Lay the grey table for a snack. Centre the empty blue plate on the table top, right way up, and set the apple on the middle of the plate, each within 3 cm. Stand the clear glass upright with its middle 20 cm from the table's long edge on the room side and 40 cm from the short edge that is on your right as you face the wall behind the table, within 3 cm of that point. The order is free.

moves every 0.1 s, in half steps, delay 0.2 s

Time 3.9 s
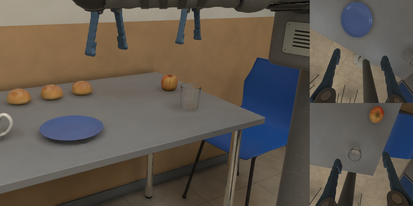C519 R537555591500600500557500582124e620499599 L469551503500600500557500582124e473502421

hold
R497512512505500506500 L489500485501506502500
R494530532513500518500 L473500460505516504500
R492548550520500530500 L456500433508528507500
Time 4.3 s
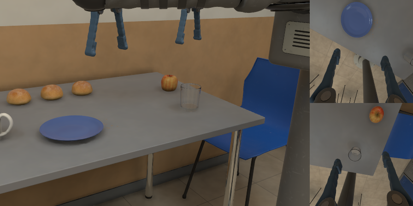C519 R537555591500600500557500582124e620499599 L469551503500600500557500582124e473502421

R493556558523498535500 L446500416510536507500
R491556562526498538500 L441500409509538508500
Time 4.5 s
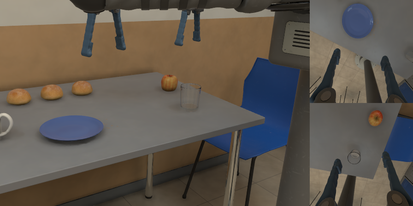C519 R536558594494600504557500582124e621502599 L467551499499600502562500579124e473502418

R489556563526498538500 L438500406509540508500
R488556561526500538500 L437500405509540508500
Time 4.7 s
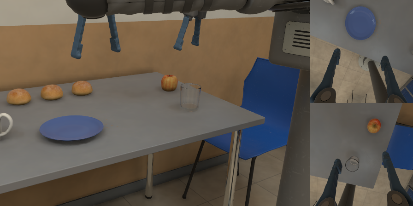C519 R535563600484598511557500582124e627507600 L462551491497600505570499571124e474504410

R489558560526500538500 L437500405510540510500
R489558560526500538500 L442500411509534508500
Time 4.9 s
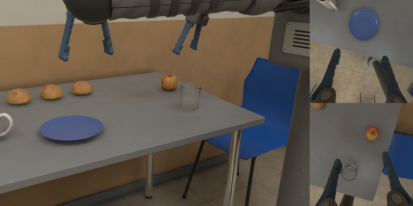C519 R534568605473594518556500583124e633513600 L456551483495600508578499562124e476505400

R489558560526500538500 L449498421508528507500
R488556561526498538500 L464498444504518505500
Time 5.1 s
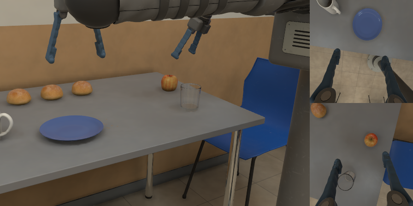C519 R533573610463589525556500583124e639519600 L451551475493599512585499552124e479505391

R487556559526498538500 L480500470
R488558558528498539500 L493500490
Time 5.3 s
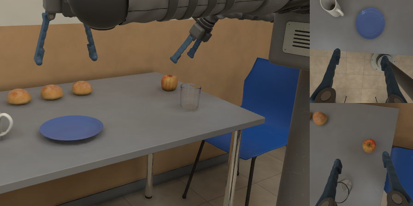C519 R532579616453583531556501583124e645524599 L447551468493599515589499545124e482505384

R487558557527500540500 L499500498500500500500
R485558551524500537500
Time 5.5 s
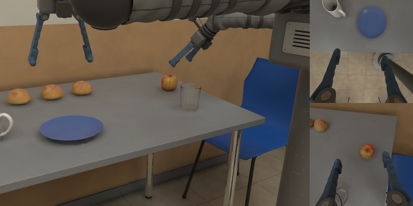C519 R531583621444574537556501583124e650529597 L445551466492598516590500543124e484504381

R483558545520500530500
R486548532514498519500
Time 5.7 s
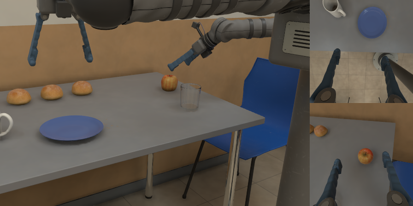C519 R530588626436564543556500583124e653534595 L445551466492598516590500543124e484504381

hold
R498510507504500505500
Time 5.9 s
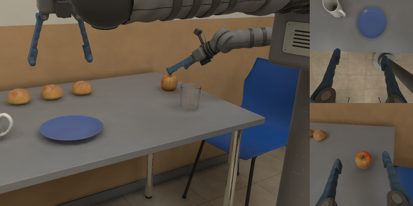C519 R528593630431556546556500583124e655540592 L445551466492598516590500543124e484504381

hold
hold
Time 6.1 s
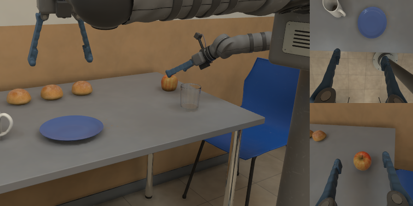C519 R528596631430554546555500584124e655542591 L445551466492598516590500543124e484504381

R498504501
R492520503
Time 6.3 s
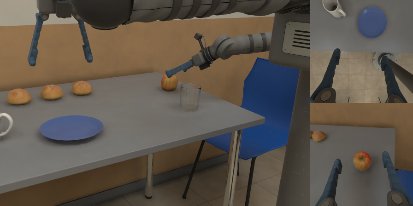C519 R528596631429553547555500583124e655543590 L445551466493598516590500543124e484504381

R484540509
R478558514501500502500
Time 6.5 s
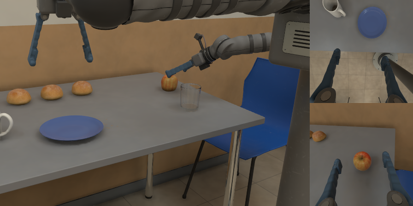C519 R528596631429553547555500583124e655543590 L445551466492598516590500543124e484504381

R476564518
R478560514
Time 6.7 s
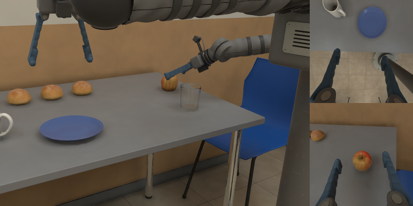C519 R526600632429553547555500583124e653545589 L445551466492598516590500543124e484504381

R481546511
R490528507
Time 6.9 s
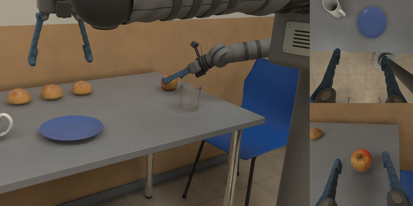C519 R524606634429553547555500583124e650548588 L445551466492598516590500543124e484504381

hold
R498504501
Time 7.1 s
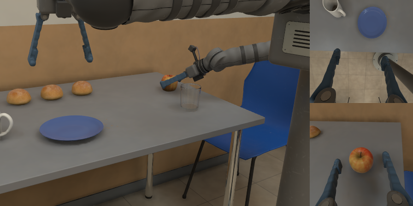C519 R522610634429552547555500583124e647550586 L445551466492598516590500543124e484504381

hold
hold
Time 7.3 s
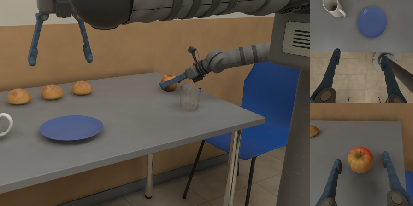C519 R522610635429552547555500583124e646551586 L445551466492598516590500543124e484504381

R500500500500500500460
R500500500500500500460
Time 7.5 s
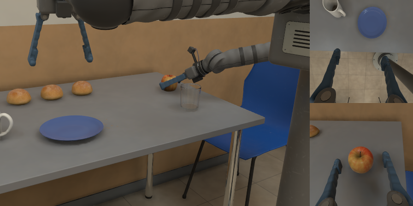C519 R522611635429552547555500583124e646551585 L445551466492598516590500543124e484504381

R500500500500500500460
hold
R500500500500500500460
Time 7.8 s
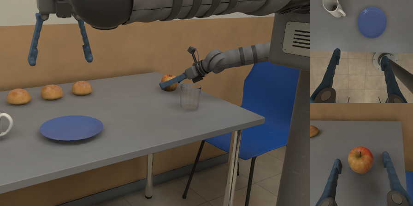C519 R522611635429552547555500583123e646551586 L445551466492598516590500543124e484504381

R500500500500500500460
R500500500500500500460
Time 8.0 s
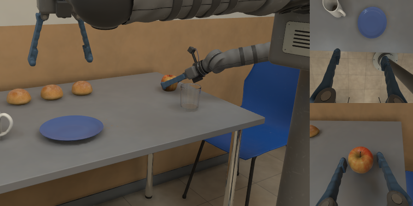C519 R522611635429552547555500583084e646551586 L445551466493598516590500543124e484504381

R500500500500500500460
R500500500500500500460
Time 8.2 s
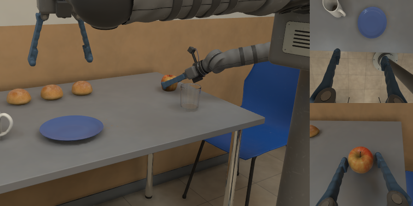C519 R522611635429552547555500583084e646551586 L445551466493598516590500543124e484504381

R500500500500500500490
R500496500500500500490
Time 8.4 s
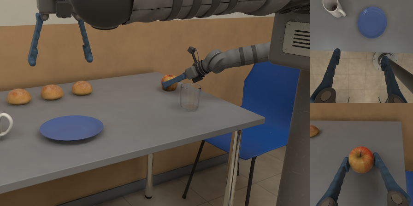C519 R522611635429552547555500583070e646551585 L445551466493598516590500543124e484504381

R499472496500500500490e505480514
R496444491500498500490
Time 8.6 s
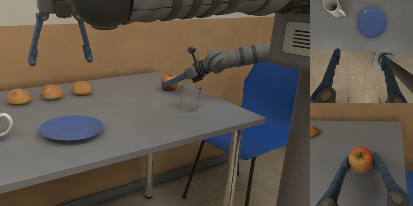C519 R522611635429552547555500583069e646551585 L445551466492598516590500543124e484504381

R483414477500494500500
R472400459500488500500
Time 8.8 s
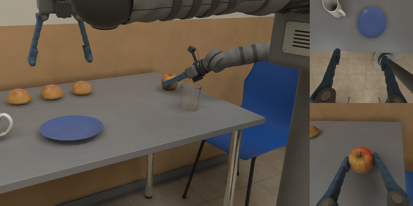C519 R522608634429552547555500583069e646550586 L445551466493598516590500543124e484504381

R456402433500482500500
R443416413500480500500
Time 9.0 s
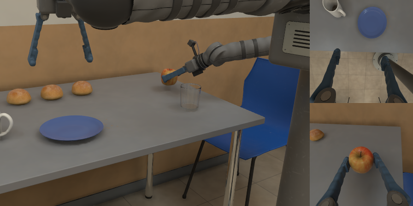C519 R520601632428552546554500584069e647547588 L445551466493598516590500543124e484504381

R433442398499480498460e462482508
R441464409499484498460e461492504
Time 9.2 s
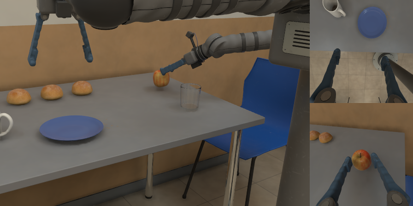C519 R517592626426552542549500587059e647543591 L445551466493598516590500543124e484504381

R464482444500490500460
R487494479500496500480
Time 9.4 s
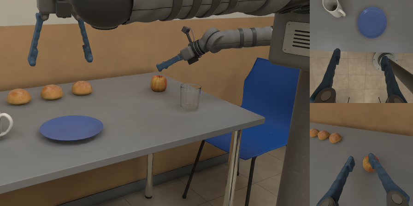C519 R510587617424553537544500590030e644541592 L445551466493598516590500543124e484504381

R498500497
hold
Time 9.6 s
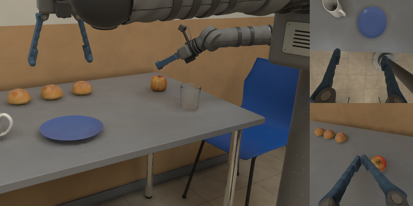C519 R508586613423553536542500591000e641541592 L445551466493598516590500543124e484504381

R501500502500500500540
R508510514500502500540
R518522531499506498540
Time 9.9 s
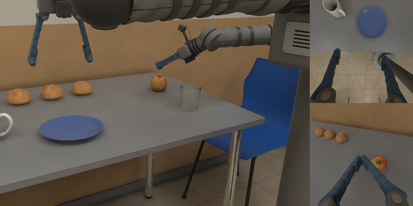C519 R508586613423553535542500591000e641541592 L445551466492598516590500543124e484504381

R528536551499508498540
R533542562499510498540
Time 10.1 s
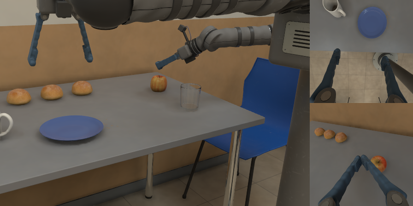C519 R508586614423553536542500591006e641541592 L445551466492598516590500543124e484504381

R533542562499508498540
R529538553499506498540
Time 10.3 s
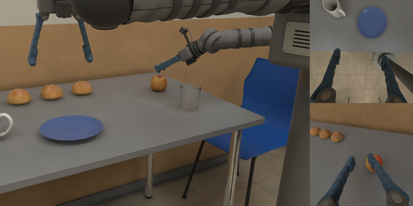C519 R511590618424554538544500590046e642541591 L445551466492598516590500543124e484504381

R519524536499504498540
R510512517500502500528
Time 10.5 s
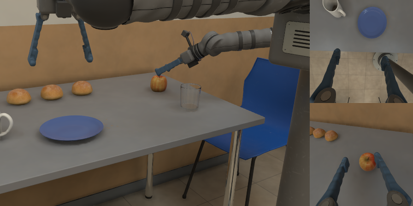C519 R514593624426554539547500588088e644542591 L445551466492598516590500543124e484504381

hold
R501502502500500500500
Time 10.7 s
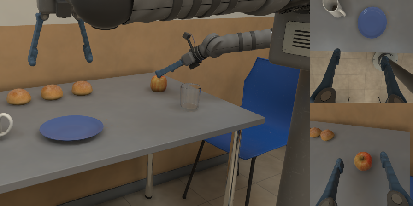C519 R515596627426555540548500588123e644542591 L445551466492598516590500543124e484504381

hold
R500500500
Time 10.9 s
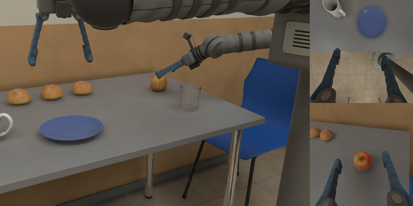C519 R515596627426554540548500588124e645542591 L445551466492598516590500543124e484504381

R500500500
R492516503
R483538510
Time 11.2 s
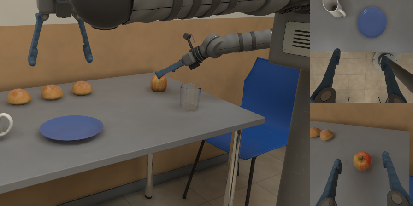C519 R515596627426554540548500588124e645542591 L445551466492598516590500543124e484504381

R473558515
R470568517
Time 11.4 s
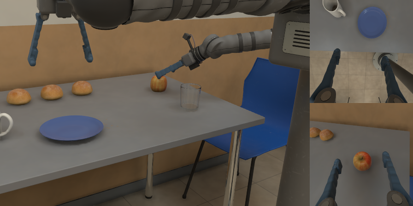C519 R515597628426555540548500588124e644542591 L445551466492598516590500543124e484504381

R473564515
R477556512e457516482
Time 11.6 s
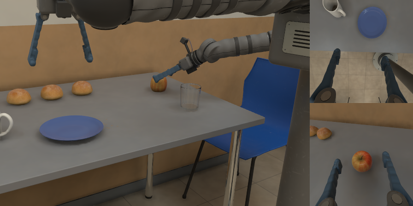C519 R512602629426555540547500588124e641544590 L445551466492598516590500543124e484504381

R486536508
hold
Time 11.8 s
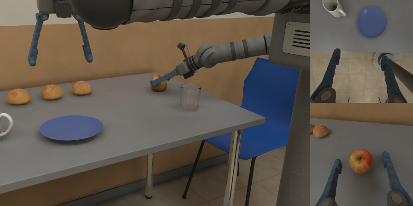C519 R510608631426555540547500588124e637546588 L445551466492598516590500543124e484504381

hold
hold
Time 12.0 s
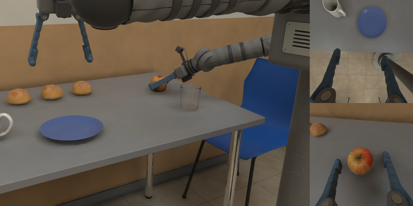C519 R509611631426554540547500588124e634547587 L445551466492598516590500543124e484504381

R499500498500500500460
R500500500500500500460
R500500500500500500460
hold
